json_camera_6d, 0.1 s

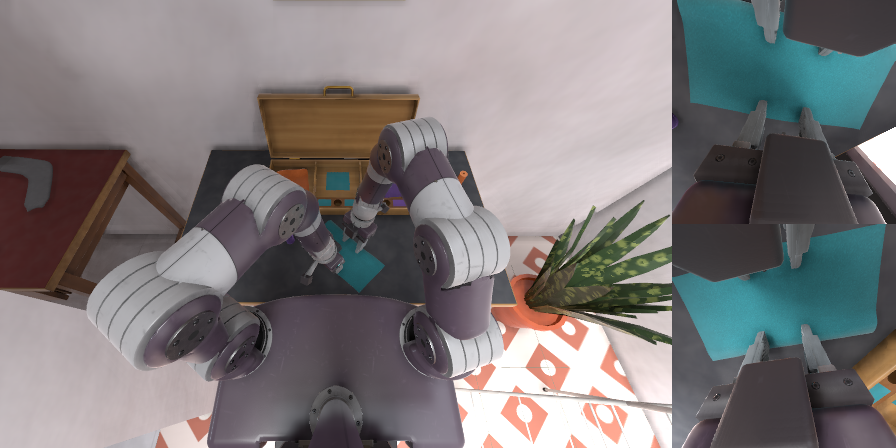R 56 62 841, -15 61 78, -70 -62 36, 48. L -13 123 809, 14 37 92, 71 61 -35, 48. Base. Head 0 60. Camera 1577, 0 -50 -87
{"right": {"position": [0.056, 0.062, 0.841], "rotation": [-0.702, 0.489, -0.517, -0.697, -0.621, 0.359], "gripper": 0.048}, "left": {"position": [-0.013, 0.123, 0.809], "rotation": [0.687, -0.705, 0.178, 0.713, 0.606, -0.353], "gripper": 0.048}, "base": [0.000, 0.000, 0.000], "head": [-0.001, 1.046]}

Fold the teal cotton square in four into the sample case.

{"right": {"position": [0.056, 0.064, 0.845], "rotation": [-0.702, 0.489, -0.517, -0.696, -0.622, 0.358], "gripper": 0.048}, "left": {"position": [-0.013, 0.124, 0.811], "rotation": [0.687, -0.705, 0.178, 0.713, 0.605, -0.355], "gripper": 0.048}, "base": [0.000, 0.000, 0.000], "head": [-0.002, 1.044]}
